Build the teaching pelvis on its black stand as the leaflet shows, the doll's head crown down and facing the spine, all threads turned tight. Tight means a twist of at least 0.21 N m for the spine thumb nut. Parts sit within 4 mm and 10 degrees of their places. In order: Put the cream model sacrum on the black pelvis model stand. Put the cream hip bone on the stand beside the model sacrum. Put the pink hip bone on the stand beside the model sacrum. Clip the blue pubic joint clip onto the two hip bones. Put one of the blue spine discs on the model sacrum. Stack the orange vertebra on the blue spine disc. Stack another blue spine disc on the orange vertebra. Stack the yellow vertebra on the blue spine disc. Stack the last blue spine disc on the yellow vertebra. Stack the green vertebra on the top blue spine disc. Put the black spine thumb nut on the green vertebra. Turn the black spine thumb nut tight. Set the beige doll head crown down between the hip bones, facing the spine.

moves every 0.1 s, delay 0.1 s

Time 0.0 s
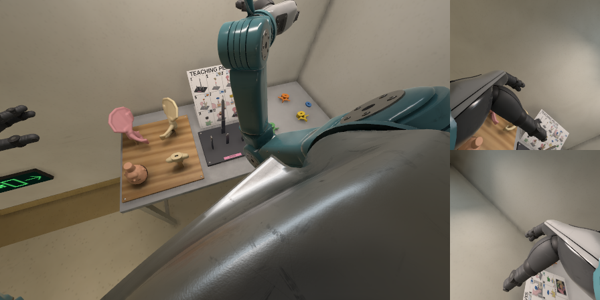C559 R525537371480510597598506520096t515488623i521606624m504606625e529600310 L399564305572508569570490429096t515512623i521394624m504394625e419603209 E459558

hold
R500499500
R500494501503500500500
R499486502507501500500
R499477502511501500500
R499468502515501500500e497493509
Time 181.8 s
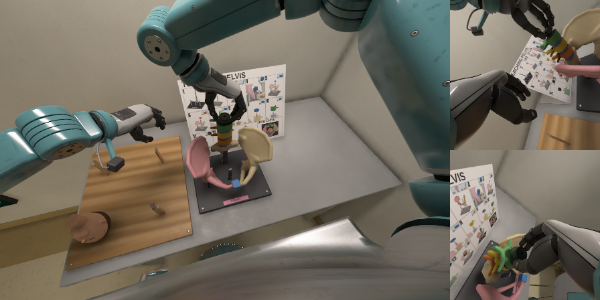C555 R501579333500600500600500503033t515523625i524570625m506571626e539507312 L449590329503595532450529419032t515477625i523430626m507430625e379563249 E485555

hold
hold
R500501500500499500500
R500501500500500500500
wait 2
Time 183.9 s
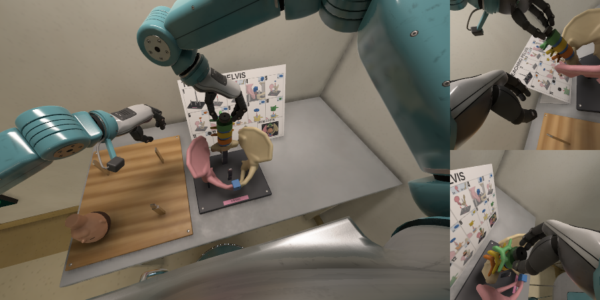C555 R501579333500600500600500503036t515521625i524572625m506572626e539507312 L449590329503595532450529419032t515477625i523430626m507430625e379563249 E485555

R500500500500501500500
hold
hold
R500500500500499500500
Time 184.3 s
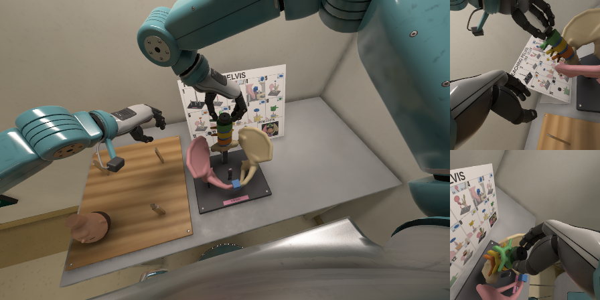C555 R501579333500600500600500503036t515521625i524572625m506572626e539507312 L449590329503595532450529419032t515477625i523430626m507430625e379563249 E485555

hold
hold
R500500500500501500500
hold
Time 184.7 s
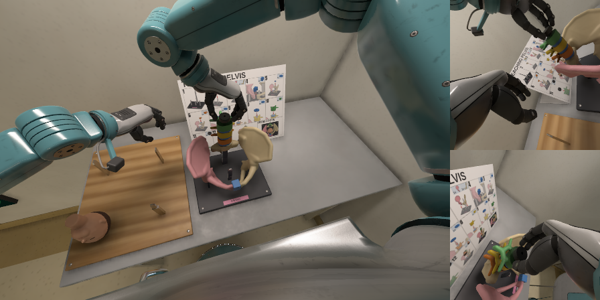C555 R501579333500600500600500504036t515521625i524572625m506572626e539507312 L449590329503595532450529419032t515477625i523430626m507430625e379563249 E485555

hold
R500500500500499500500
hold
hold
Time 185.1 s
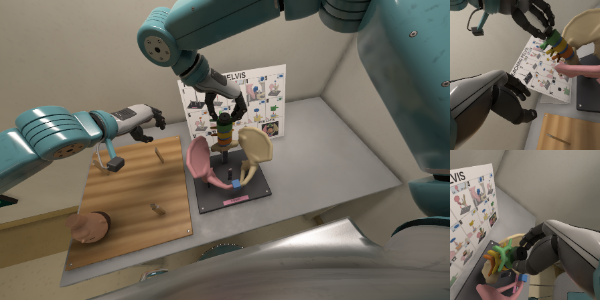C555 R501579333500600500600500503036t515521625i524572625m506572626e539507312 L449590329503595532450529419032t515477625i523430626m507430625e379563249 E485555

R500500500500501500500
hold
hold
R500500500500499500500
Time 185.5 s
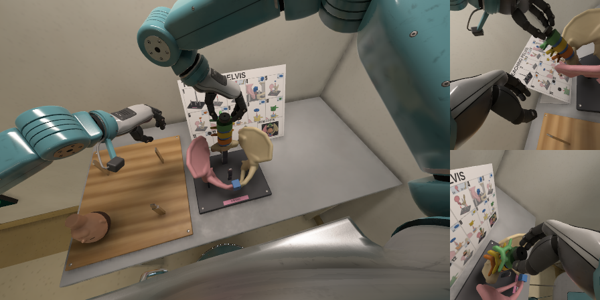C555 R501579333500600500600500503036t515521625i524572625m506572626e539507312 L449590329503595532450529419032t515477625i523430626m507430625e379563249 E485555

hold
hold
R500500500500501500500
hold
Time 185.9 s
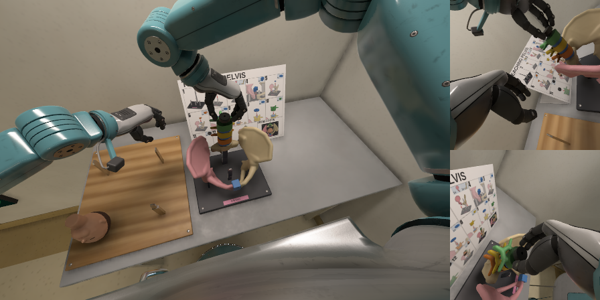C555 R501579333500600500600500504036t515521625i524572625m506572626e539507312 L449590329503595532450529419032t515477625i523430626m507430625e379563249 E485555

hold
R500500500500499500500
hold
hold
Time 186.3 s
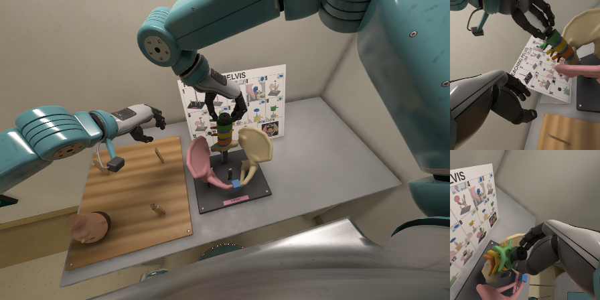C555 R501579333500600500600500503036t515521625i524572625m506572626e539507312 L449590329503595532450529419032t515477625i523430626m507430625e379563249 E485555

R500500500500501500500
hold
hold
R500500500500499500500
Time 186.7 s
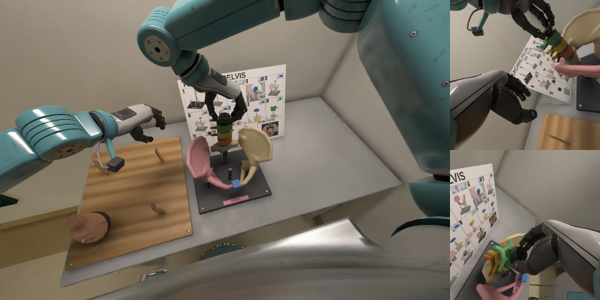C555 R501579333500600500600500503036t515521625i524572625m506572626e539507312 L449590329503595532450529419032t515477625i523430626m507430625e379563249 E485555

hold
hold
R500500500500501500500
hold
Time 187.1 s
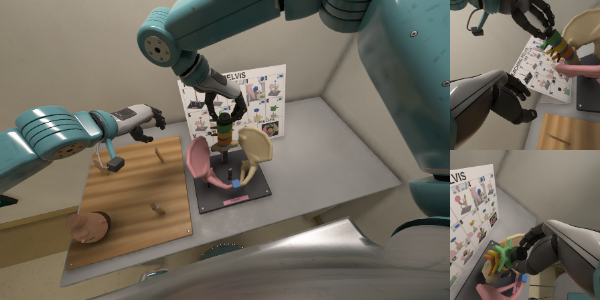C555 R501579333500600500600500504036t515521625i524572625m506572626e539507312 L449590329503595532450529419032t515477625i523430626m507430625e379563249 E485555

hold
R500500500500499500500
hold
hold
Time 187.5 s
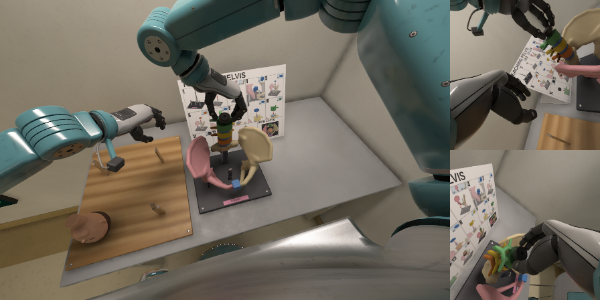C555 R501579333500600500600500503036t515521625i524572625m506572626e539507312 L449590329503595532450529419032t515477625i523430626m507430625e379563249 E485555

R500500500500501500500
hold
hold
R500500500500499500500
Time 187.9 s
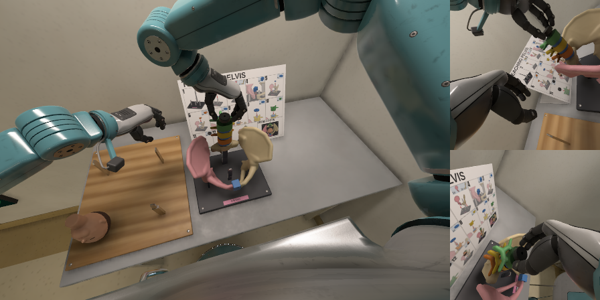C555 R501579333500600500600500503036t515521625i524572625m506572626e539507312 L449590329503595532450529419032t515477625i523430626m507430625e379563249 E485555

Re499495497
hold
R500500500500501500500
hold
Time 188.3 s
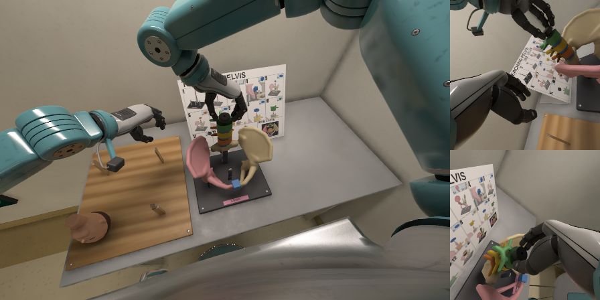C555 R501579333500600500600500504036t515521625i524572625m506572626e538506311 L449590329503595532450529419032t515477625i523430626m507430625e379563249 E485555

hold
R500500499500499500500
hold
R500499500
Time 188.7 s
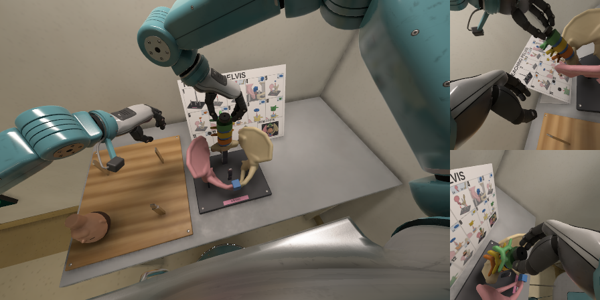C555 R501579333500600500600500503036t515521625i524572625m506572626e538506311 L449590329503595532450529419032t515477625i523430626m507430625e379563249 E485555

R500499501500501500500
hold
hold
hold
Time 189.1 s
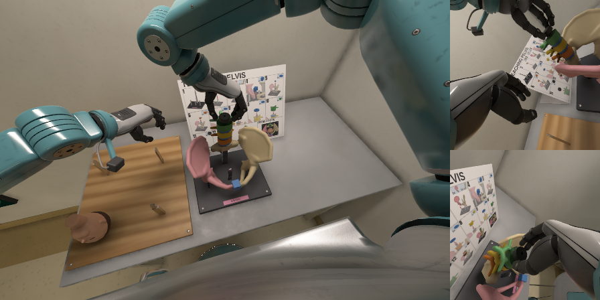C555 R501579333500600500600500503036t515521625i524572625m506572626e538506311 L449590329503595532450529419032t515477625i523430626m507430625e379563249 E485555

R500500500500499500500
hold
R500500500
hold
R500500500500501500500
hold
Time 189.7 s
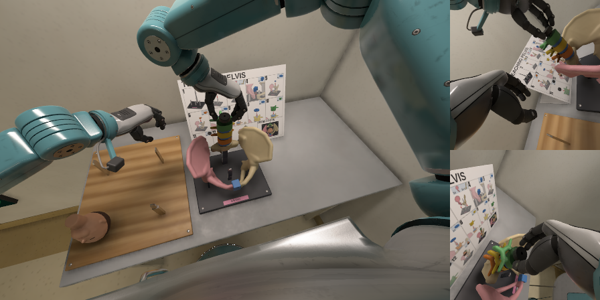C555 R501579333500600500600500503036t515521625i524572625m506572626e538506311 L449590329503595532450529419032t515477625i523430626m507430625e379563249 E485555

hold
R500500500500499500500
hold
R500500500
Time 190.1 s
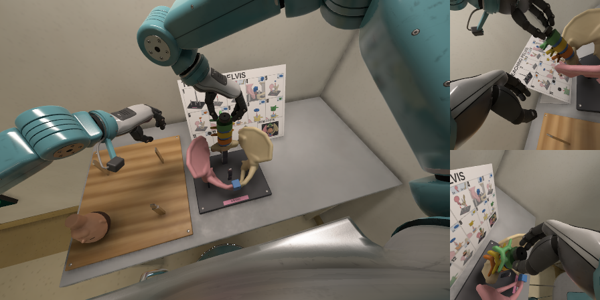C555 R501579333500600500600500503036t515521625i524572625m506572626e538506311 L449590329503595532450529419032t515477625i523430626m507430625e379563249 E485555

R500500500500501500500
hold
hold
R500500500500499500500
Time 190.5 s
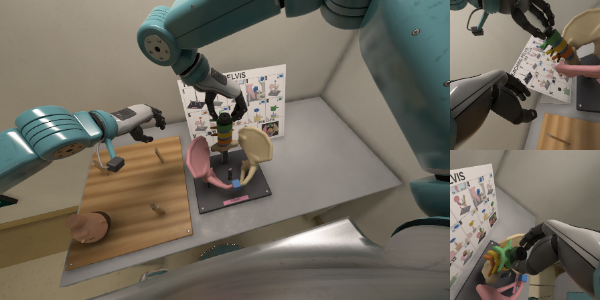C555 R501579333500600500600500503036t515521625i524572625m506572626e538506311 L449590329503595532450529419032t515477625i523430626m507430625e379563249 E485555

hold
R500500500
R500500500500501500500
hold
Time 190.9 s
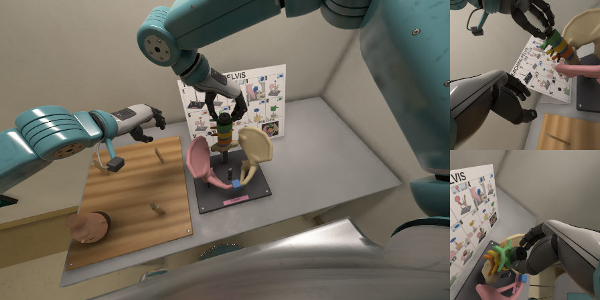C555 R501579333500600500600500504036t515521625i524572625m506572626e538506311 L449590329503595532450529419032t515477625i523430626m507430625e379563249 E485555

hold
R500500500500499500500
hold
R500500500
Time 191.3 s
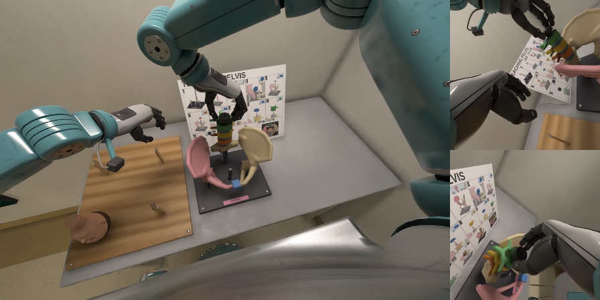C555 R501579333500600500600500503036t515521625i524572625m506572626e538506311 L449590329503595532450529419032t515477625i523430626m507430625e379563249 E485555

hold
R500500500500501500500
hold
hold
R500500500500499500500
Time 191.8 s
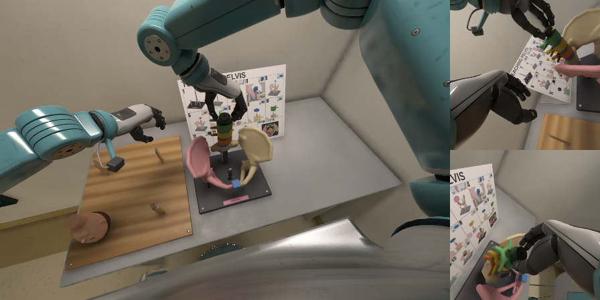C555 R501579333500600500600500503036t515521625i524572625m506572626e538506311 L449590329503595532450529419032t515477625i523430626m507430625e379563249 E485555

hold
R500500500
R500500500500501500500
hold
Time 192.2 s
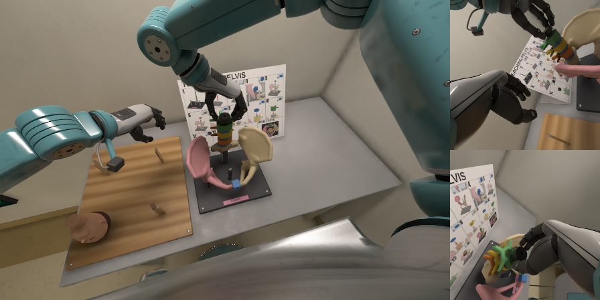C555 R501579333500600500600500504036t515521625i524572625m506572626e539506311 L449590329503595532450529419032t515477625i523430626m507430625e379563249 E485555

hold
R500500500500499500500
hold
hold
